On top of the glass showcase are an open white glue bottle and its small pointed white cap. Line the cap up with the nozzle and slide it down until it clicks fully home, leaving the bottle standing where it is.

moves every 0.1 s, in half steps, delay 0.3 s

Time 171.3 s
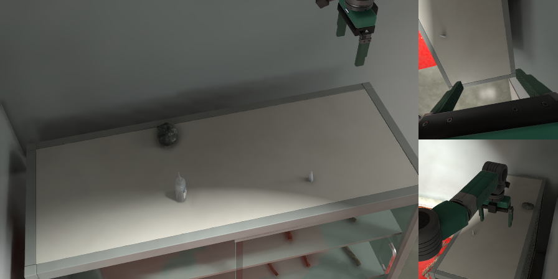C548 R579712515500600500480500598110e666654512

hold
B505500500
B519500500
B535500500
B546500500
B547500500
B538500500
B521500500
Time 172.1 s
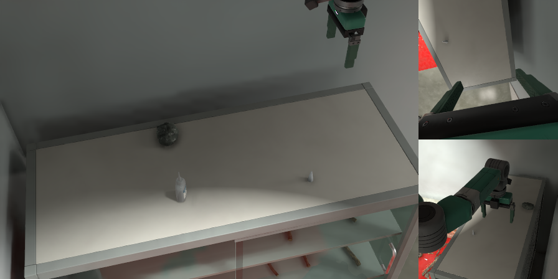C548 R570712513500600500480500598110e659654510

hold
hold
hold
hold
hold
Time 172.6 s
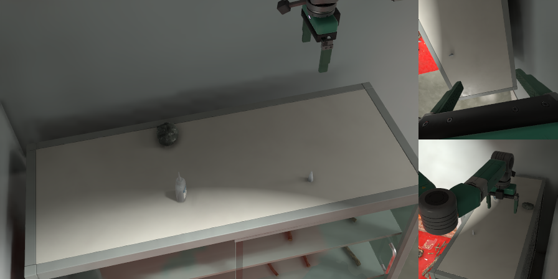C548 R557712510500600500480500598110e643654507

hold
R498510481500506500460
R497522458500512500460
R495538432500518500460
R494550420500522500460
R494558414500524500464
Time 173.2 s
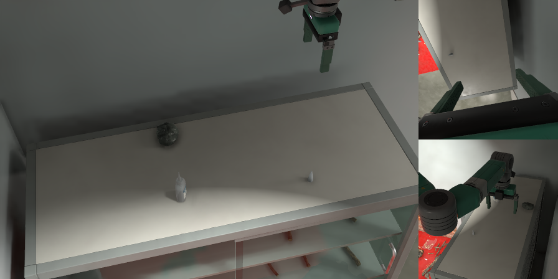C548 R557713510500600500482500598104e644654507

R493560412500524500500e478542500
R494564415500524500500
R496568419498524501500
R496572424498524501500
R496576430500524500500
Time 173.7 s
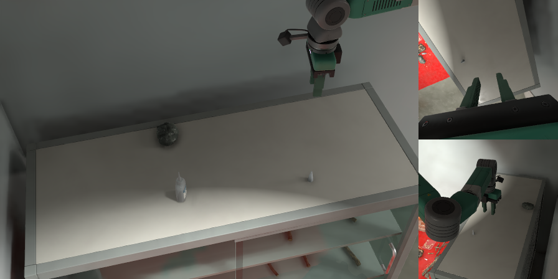C548 R556725490500600501500499600034e641663507

R496582434500524500500
R496584441500524500500
R496576456500520500500
R497566468500514500500
R499552483
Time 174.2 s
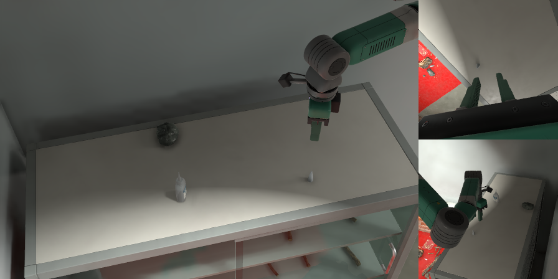C548 R555744472500600500521500598034e634678504

R500536489
R498518496
hold
hold
hold
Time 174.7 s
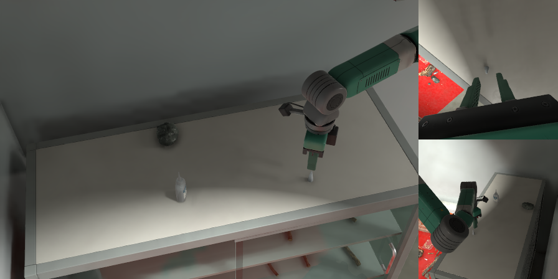C548 R554759464500600500532499595034e631689500

hold
R501514497
R500530496
R500542496
R499544498
R500542500
R500536500
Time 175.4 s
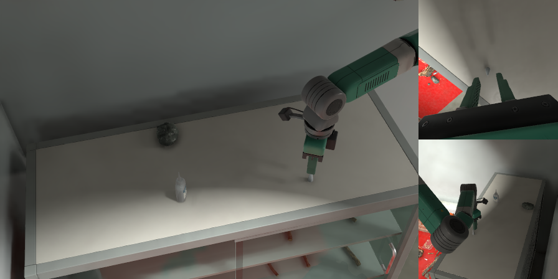C548 R554763463500600500531500595034e631690500

R500526500
R500518500
hold
hold
hold
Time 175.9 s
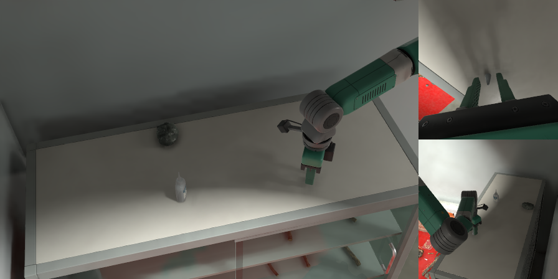C548 R554772463500600500531500595034e630694498

R500500500500500500466
hold
hold
hold
R499488498
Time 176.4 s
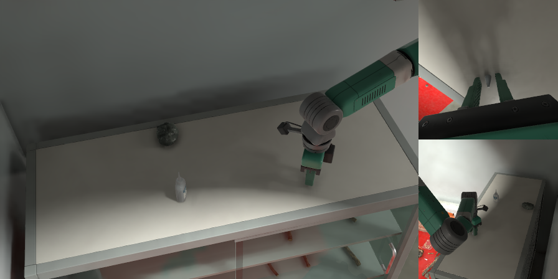C548 R554773463500600500531500595019e630694497

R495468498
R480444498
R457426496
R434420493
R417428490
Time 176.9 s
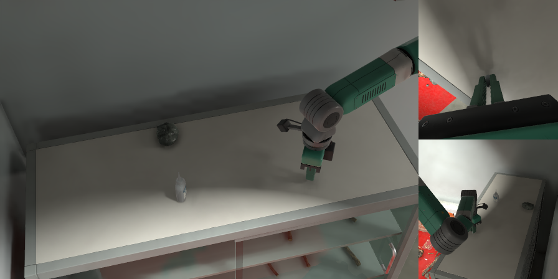C548 R553769463500600500531500595010e630693498

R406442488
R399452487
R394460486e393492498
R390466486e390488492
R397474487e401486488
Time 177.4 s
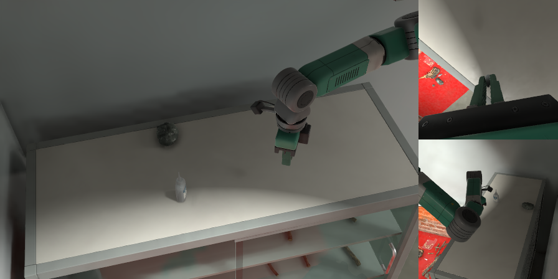C548 R535752461501600500531500595010e614692501

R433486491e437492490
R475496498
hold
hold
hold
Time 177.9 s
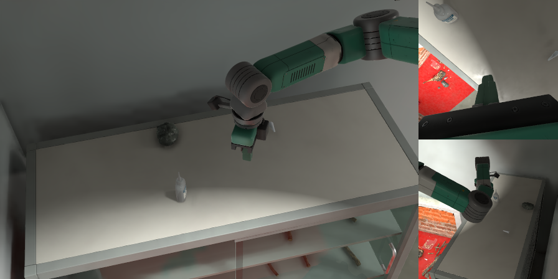C548 R513745458501600500531500595000e589690499

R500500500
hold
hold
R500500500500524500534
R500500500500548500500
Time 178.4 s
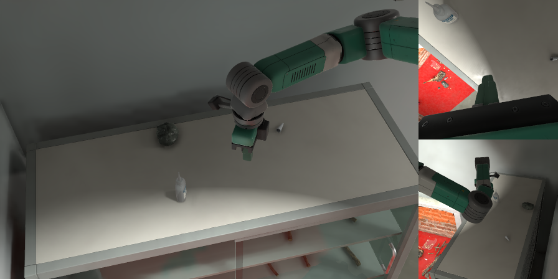C548 R513746458500600500531500595000e589690499

R500500500500574500500
R500500500500590500500e506536478
R500500500500600500500e506528482
R500500500502596499500e501512493
R500500500502588499500e499496503
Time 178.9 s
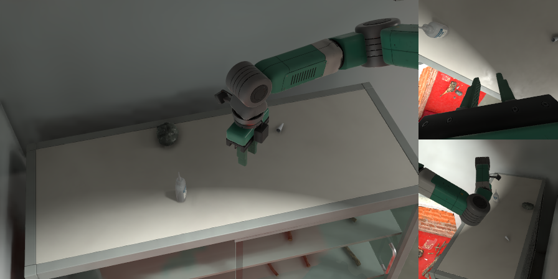C548 R513745458500600500564500577034e590694497

R501502502500574500500e502492506
R510502518494550501500
R523502538487528499500
R537504560478520499500
R542508578471522499500e584510508
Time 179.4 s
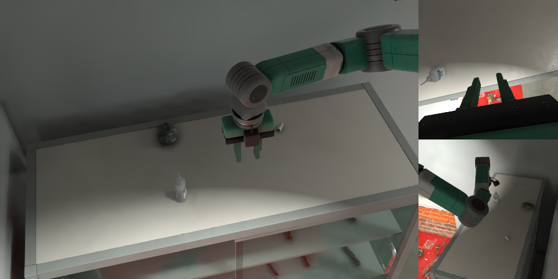C548 R513746459501600500599499513034e590696495

R548512586470524500500
R547516584470522502500
R546520583471524504500
R545522585471524504500
R542526584470524506500
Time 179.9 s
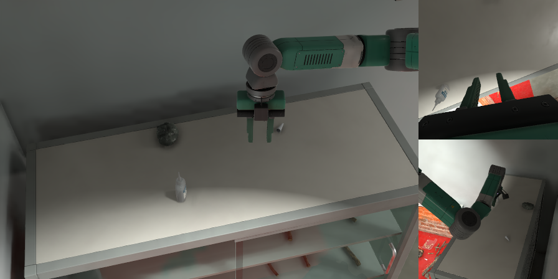C548 R523747476499598479600500493034e607699496

R540528585471524508500
R542534582471524508500e532508489
R537536578473524507500
R531538567473526509500
R523536549474524511500
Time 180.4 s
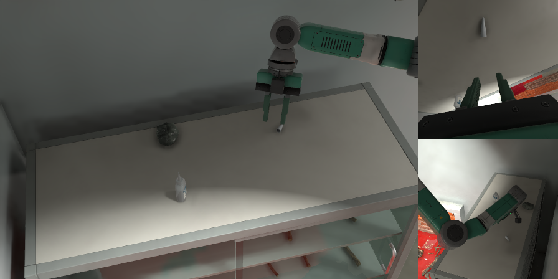C548 R534754496487589456596500473034e621704492

R513534529479520511500
R505528517484516509500
R500518504491510504500
R501506502496504502500
hold
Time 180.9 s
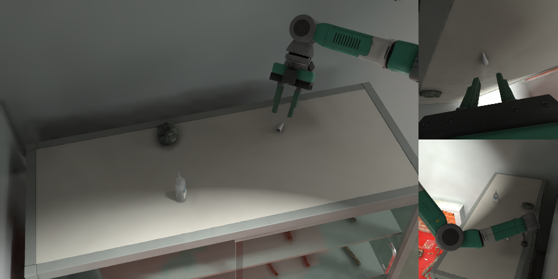C548 R540763510470575441589500454034e624706489

hold
hold
R498510496500500500492
R497522493
R494532492
R495532493
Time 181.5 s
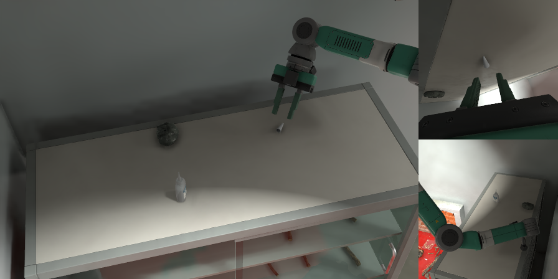C548 R540764510467573440588500452034e623708488

R498528494
R498524496
R499518498
R497514499
hold
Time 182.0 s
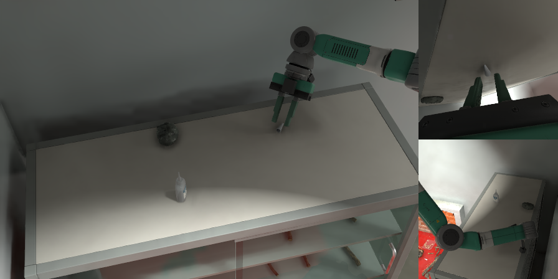C548 R539771508467573440588500452026e621709487

hold
hold
R502500499500500500497
hold
hold
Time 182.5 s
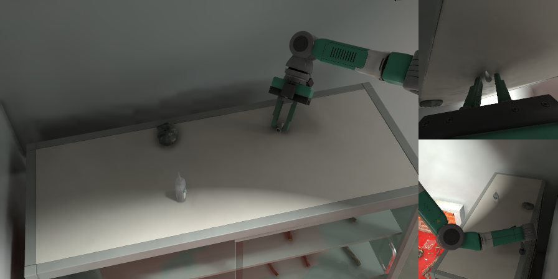C548 R539773508467573440588500452026e620710486

R500500500500500500497
hold
R500500500500500500497
hold
R500500500500500500497
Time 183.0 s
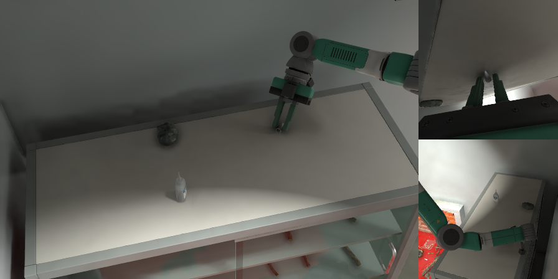C548 R539773508467573440588500452020e620710486

hold
R500500500500500500497
hold
R500500500500500500497
hold
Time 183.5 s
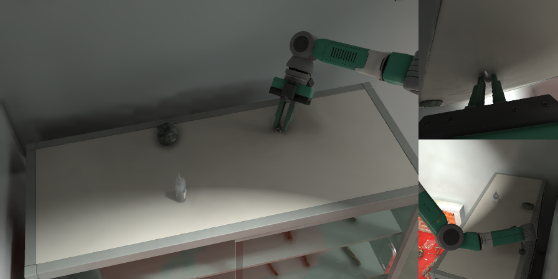C548 R539773508467573440588500452012e620710486

hold
R498498501e504494505
R497484499
R494466496502500499500
R486448487507498497500
R477438477516494491500
R467440468525490487500
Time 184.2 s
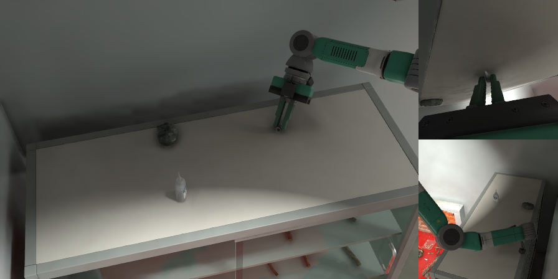C548 R538772508467573440588500452011e621709487

R458446463531490485500e493474525
R454456459534488483500
R451462456537488484500
R447468453535488485500
R447472453536488487500
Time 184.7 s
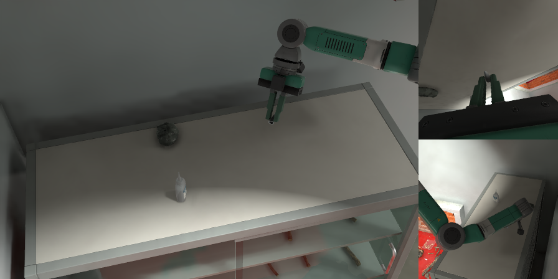C548 R531758501478586454590500457011e622706490

R445476452538486486500
R444478450538488486500e420466521
R442480451538488488500e411464516
R440482452538488488500e404464508
R442486451537486491500e399468497
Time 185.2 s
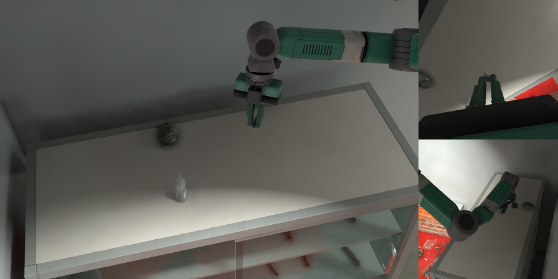C548 R518750489494598482595500468011e610699496

R440486452537488491500e395468488
R442488451540488492500e393468478
R439488450538488492500e391470468
R438492450538486492500e390472456
R438492450539488494500e394474445
